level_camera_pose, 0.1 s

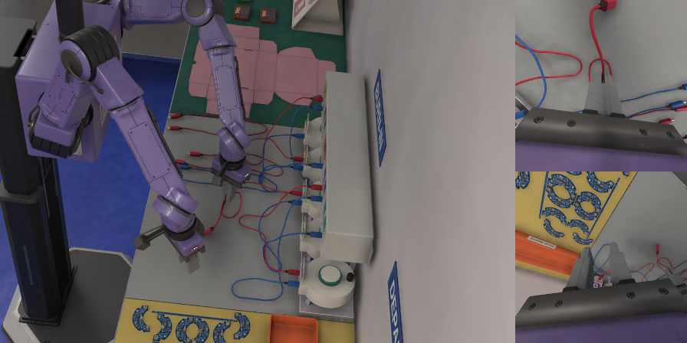R -34 1297 1031, 14 99 10, -58 0 81, 26. L 55 1449 1387, 0 100 0, -83 -1 56, 3. Base. Camera 2329, 6 70 71, 100 -9 0
R492824508514599510442500581026 L514862597500600500417499556003 B500500500

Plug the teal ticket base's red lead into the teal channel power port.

L517872602500600500417500556000
